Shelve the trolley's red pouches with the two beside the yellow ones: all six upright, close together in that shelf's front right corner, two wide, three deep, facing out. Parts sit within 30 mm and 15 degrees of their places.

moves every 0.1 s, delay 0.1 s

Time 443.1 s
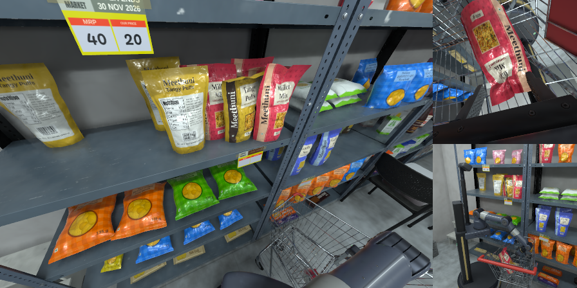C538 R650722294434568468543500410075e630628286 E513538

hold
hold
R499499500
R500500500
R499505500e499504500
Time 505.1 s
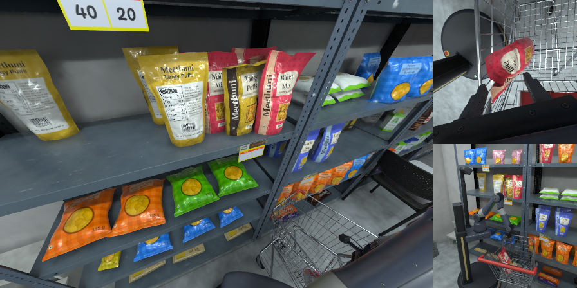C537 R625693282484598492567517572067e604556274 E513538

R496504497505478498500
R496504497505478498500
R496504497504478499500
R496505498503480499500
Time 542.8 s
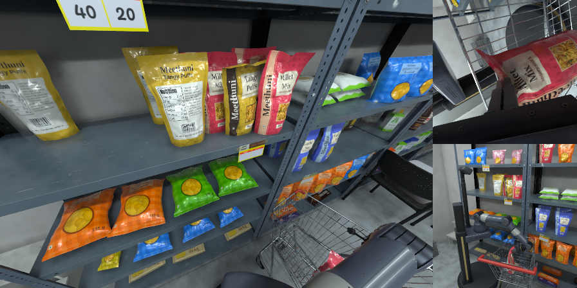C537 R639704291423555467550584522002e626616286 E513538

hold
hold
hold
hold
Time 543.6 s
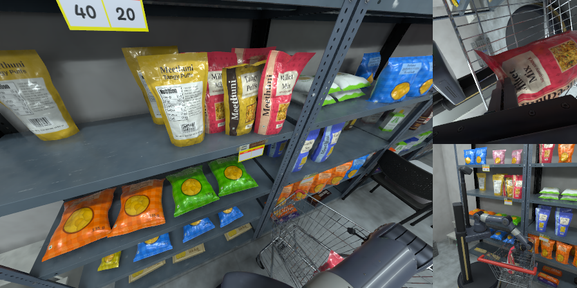C537 R639704291423555467550584522002e626616285 E513538

hold
hold
hold
hold
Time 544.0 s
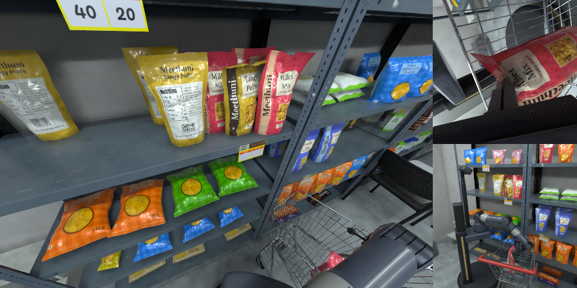C537 R639704291423555467550584522002e626616286 E513538

hold
hold
hold
hold
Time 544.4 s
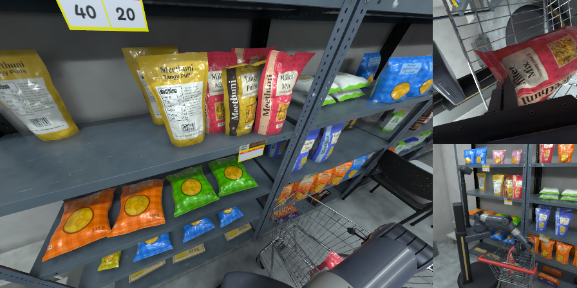C537 R639704291423555467550584522002e626616286 E513538

hold
hold
hold
hold
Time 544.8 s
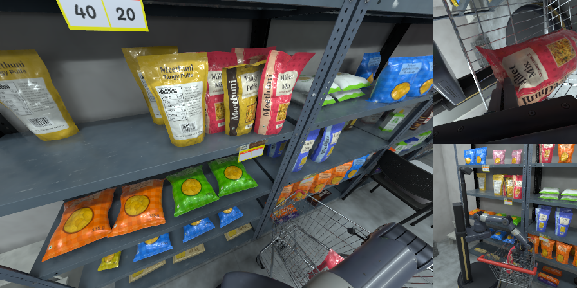C537 R639704291423555467551583522002e626616286 E513538

hold
hold
hold
hold
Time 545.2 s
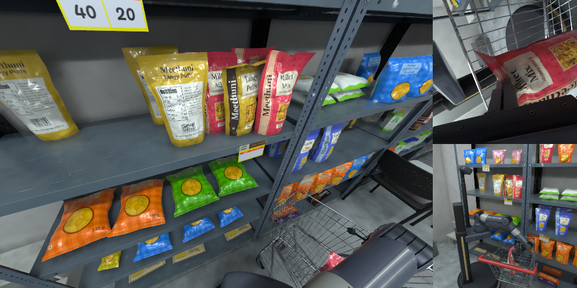C537 R639704291423555467550584522002e626616285 E513538

hold
hold
hold
hold
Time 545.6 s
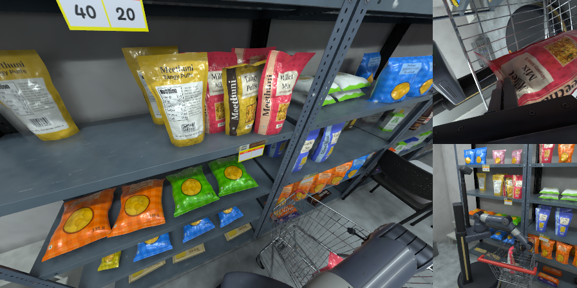C537 R639704291423555467550584522002e626616286 E513538

hold
R500497499
R500492499e499493500
R499485500e500485500
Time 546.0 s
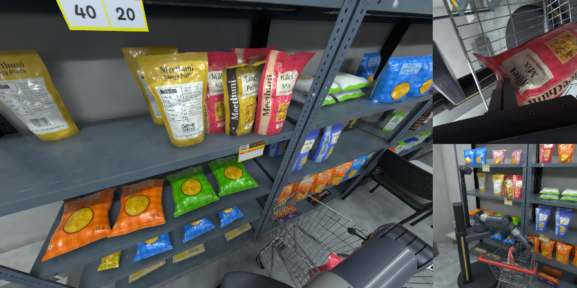C537 R639704291423555467550584522002e626615285 E513538

R499480500e500480500
R499480500e500481500
R499486499
hold
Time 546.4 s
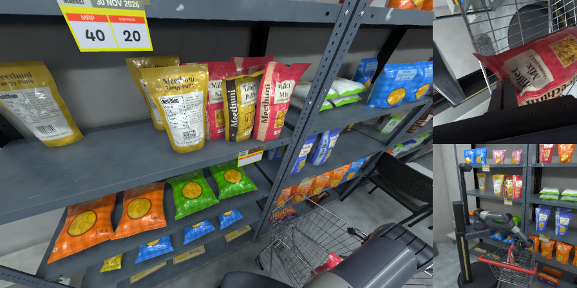C537 R639705293424555465550584523002e626617287 E513538

hold
R500497500
hold
hold
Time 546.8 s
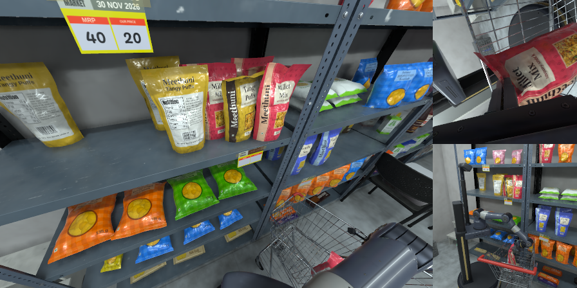C537 R639705293424555465550584523002e626616287 E513538

hold
hold
hold
R499495500
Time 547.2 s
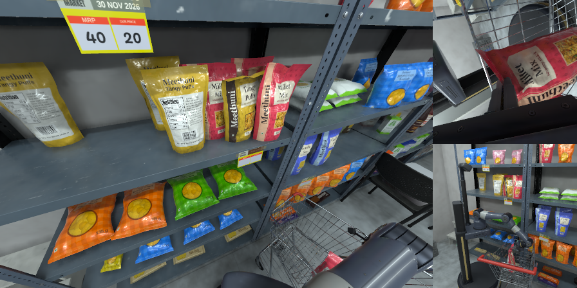C537 R639705293424555465550584523002e626616287 E513538

R499490500500499499500
R500483500501499498500
R500478500501500497500
R500471500501500497500
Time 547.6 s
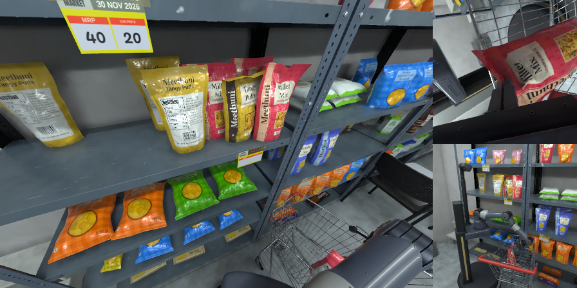C537 R639699293426557465552582524002e625609287 E513538

R501465500501500496500
R501457500502500495500
R501451500503500495500
R501444501503500494500
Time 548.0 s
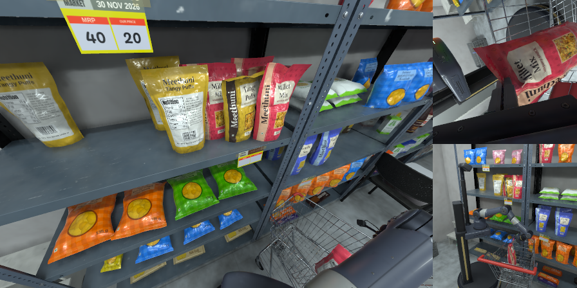C537 R640684294430563467557578526002e622596286 E513538

R501439501503500493500
R502435501503500492500
R500434501503500493500
R489438505503502494500
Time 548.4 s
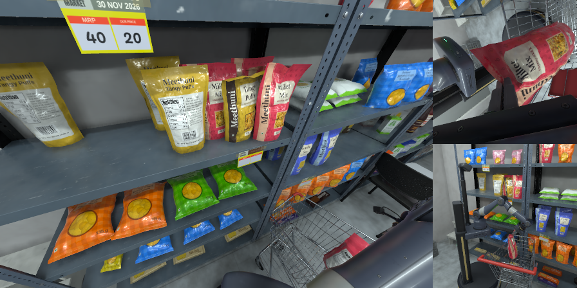C537 R641658294437572471566569530002e614573282 E513538

R476443510502505494500
R461452514502508496500
R451460518501510498500
R446467520501511498500
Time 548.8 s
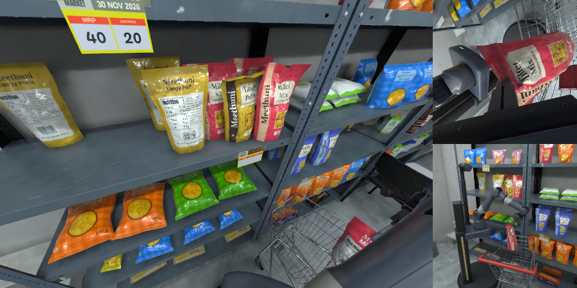C537 R628635299441578478573563527002e598553277 E513538

R443470520501512499500
R441473519500513499500
R441475520500513500500
R441477519500512500500
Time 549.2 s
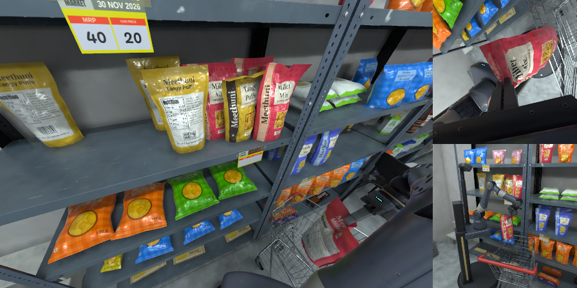C537 R603623308441580489579560513002e578539272 E513538

R440478518500513500500
R439477518501513500500
R440478517501513500500
R440477516500514500500
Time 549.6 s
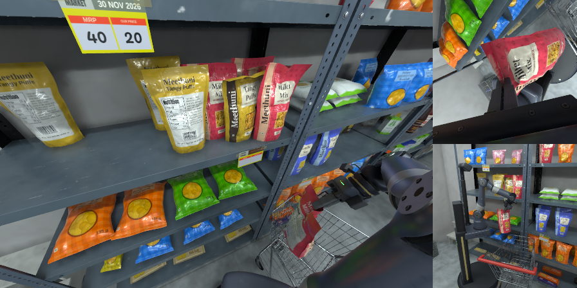C537 R577614315441581501581559499002e559531263 E513538

R440477514500515500500
R441476512500515500500
R442474509500516500500
R444470507500518500500
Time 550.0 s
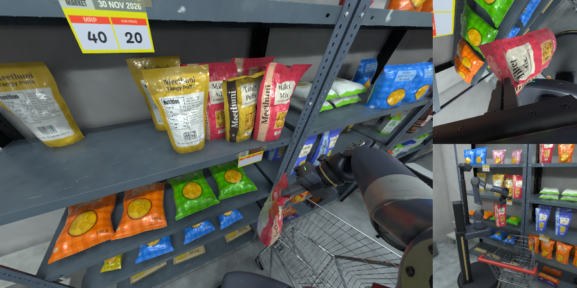C537 R551604321444582513579558481002e542529248 E513538

R449468504501520501500
R457463501501522502500
R468458500502524503500
R483452502505526506500
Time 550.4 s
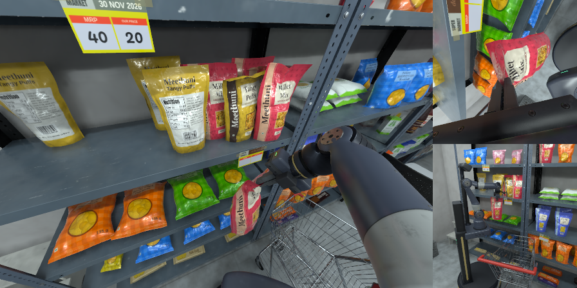C537 R530590322451582530570558458002e536532226 E513538

R496449505507526508500
R507447508508526508500
R514445510510526508500
R520442511513525508500
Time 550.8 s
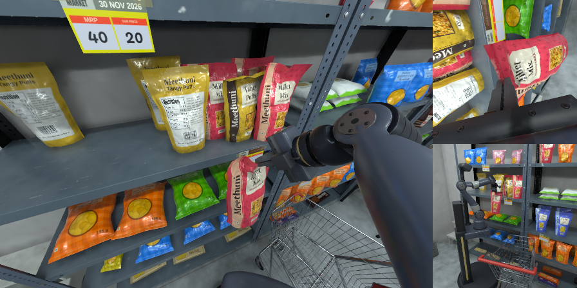C537 R529568324460573555543569441002e535538211 E513538

R522440512515524507500
R518436514516522507500
R510436515517519506500
R493444514517514504500
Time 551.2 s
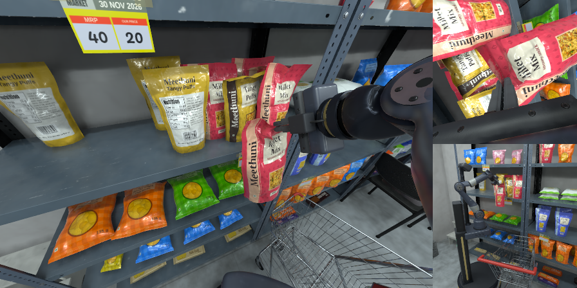C537 R537542330476555580516584447002e533541206 E513538

R477455511515508503500
R469466508512503503500
R468475506509501502500
R471482503506500502500
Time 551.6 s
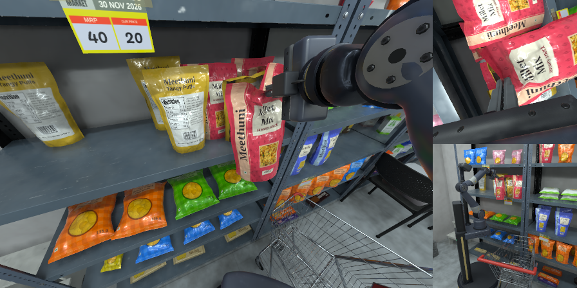C537 R526524334484538591507593463002e551540206 E513538

R475485501504500501500
R481487499503500501500
R485489499503500501500
R490492498
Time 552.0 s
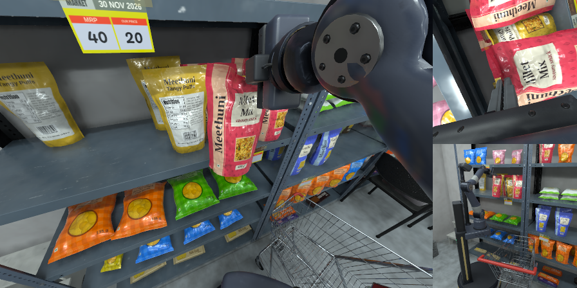C537 R516518334483533593506594468002e563538214 E513538

R494495499
R498498499502500500500
hold
R501499500
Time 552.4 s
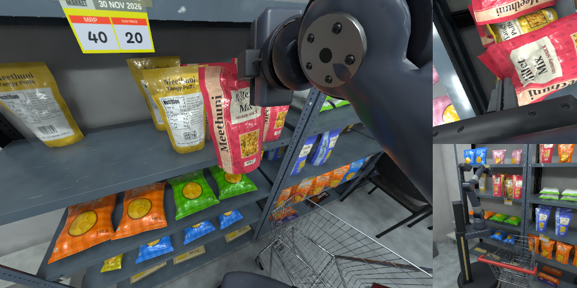C537 R513517333483531594506595470002e566538217 E513538

hold
hold
hold
R502499500
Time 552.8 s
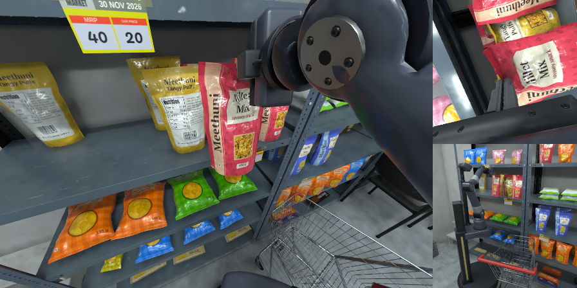C537 R513517333483531594506595470002e566538217 E513538

R503499500
hold
hold
hold
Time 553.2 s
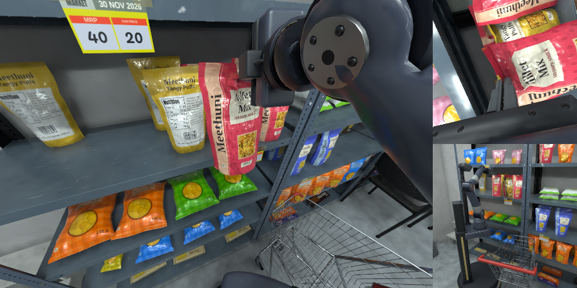C537 R514517333483531594506595470002e566538216 E513538

hold
hold
hold
hold
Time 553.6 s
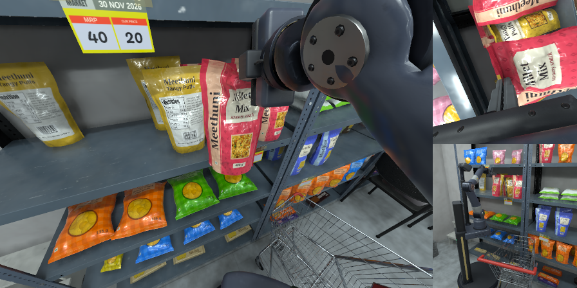C537 R514517333483531594506595470002e566538216 E513538

hold
hold
hold
hold
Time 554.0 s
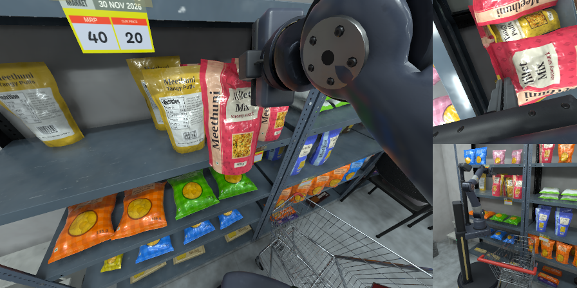C537 R514517333483531594506595470002e566538216 E513538

hold
hold
hold
hold
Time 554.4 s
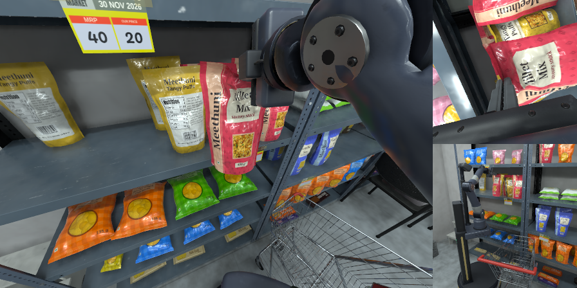C537 R514517333483531594506595470002e566538216 E513538

hold
hold
hold
hold
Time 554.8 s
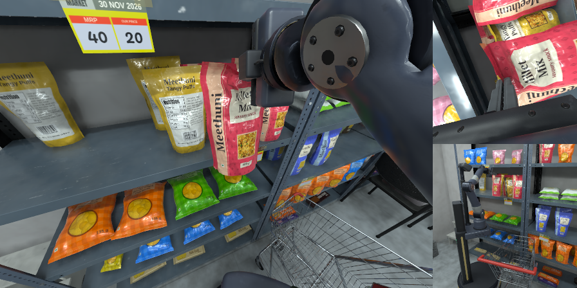C537 R514517333483531594506595470002e566538216 E513538

hold
hold
hold
hold
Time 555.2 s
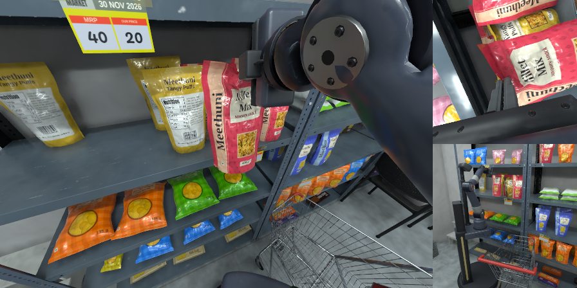C537 R514517333483531594506595470002e566538216 E513538

hold
hold
hold
hold
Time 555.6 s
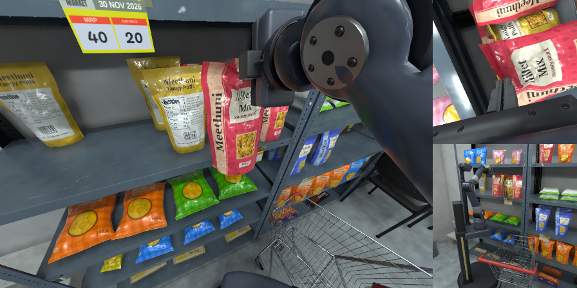C537 R514517333483531594506595470002e566538216 E513538

hold
hold
hold
hold
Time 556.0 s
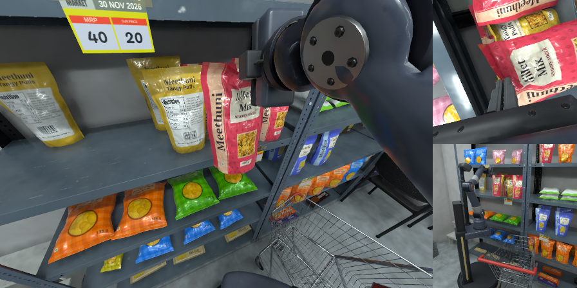C537 R514517333483531594506595470002e566538216 E513538

hold
hold
hold
hold
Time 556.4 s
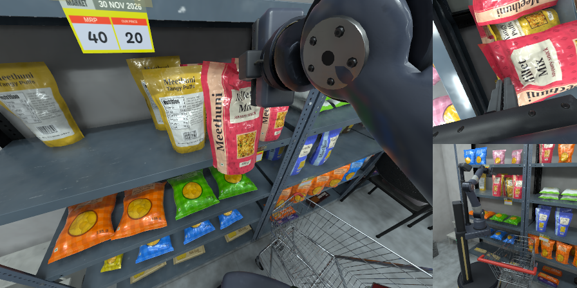C537 R514517333483531594506595470002e566538216 E513538

hold
hold
hold
hold
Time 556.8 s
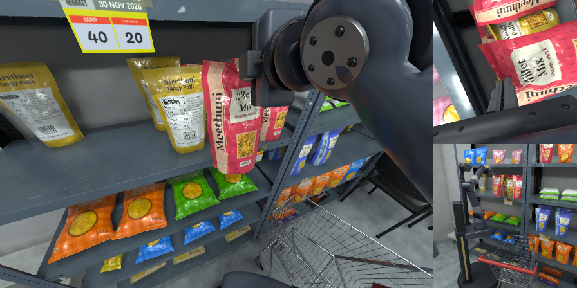C537 R514517333483531594506595470002e566538216 E513538

hold
hold
hold
hold
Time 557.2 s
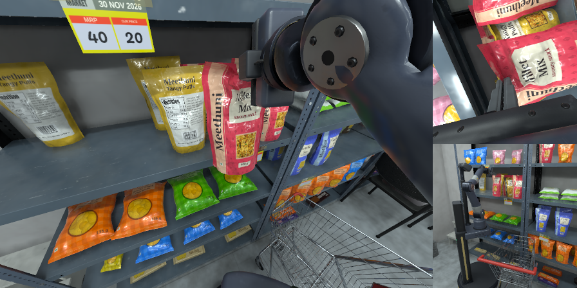C537 R514517333483531594506595470002e566538216 E513538

hold
hold
hold
hold
